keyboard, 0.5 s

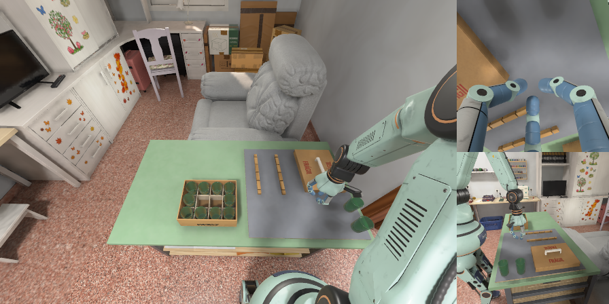R 366 648 308, 1 100 3, -89 2 -45, 17, tips 0 -17 146, 15 8 147, -14 8 146. Base. Camera 1567, 0 77 64, 100 0 0

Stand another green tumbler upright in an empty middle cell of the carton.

> d100 f1 s9 k1 e17 j2 x1
